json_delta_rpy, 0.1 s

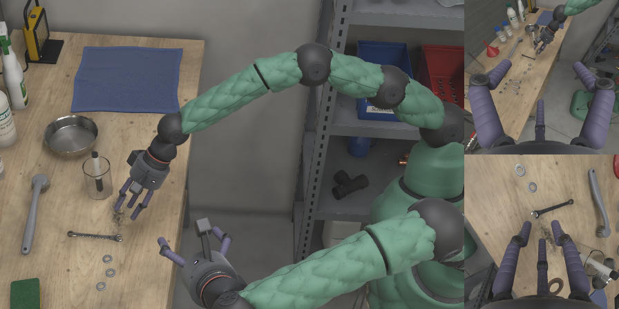R 787 -1 990, 45 29 -84, 83 22 52, 39. L 600 336 1288, 38 -82 -43, -75 -54 37, 102. Camera 508 1101 2308, 2 -70 -71, -100 -6 3

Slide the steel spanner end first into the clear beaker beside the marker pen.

{"right": {"position": {"x": 5.8, "y": 5.9, "z": -11.7}, "rotation": {"roll": -2.0, "pitch": 0.1, "yaw": 1.6}}}
